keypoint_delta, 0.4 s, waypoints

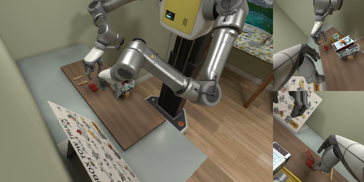R -186 561 667, -2 100 -4, -68 -4 -73, 24, tips 14 23 134, 17 79 135, 7 47 80, -11 43 71. L -76 500 494, 0 100 1, 77 1 -64, 60, tips 12 -13 134, 25 -89 136, 7 -89 136, -11 -43 71. Base. Camera 1535, 5 70 71, 100 -7 0

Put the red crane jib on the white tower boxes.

R483540500500499494496500512t500500500i500500500m500500500r500500500 L500500500497500503504500497t500500500i500499500m500500500r500500499
